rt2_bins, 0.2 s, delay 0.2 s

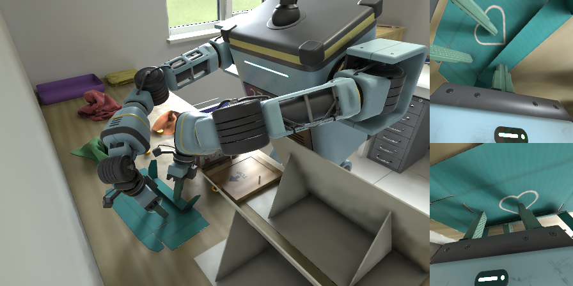R 488 -73 817, -42 -3 -91, 8 -100 0, 70. L 417 -81 820, 31 4 -95, -75 -60 -27, 0. Base. Camera 671 549 1434, -46 -71 -54, -83 56 -4

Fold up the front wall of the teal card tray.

0 128 128 128 128 128 128 93 126 128 132 126 127 131 255 128 128 128
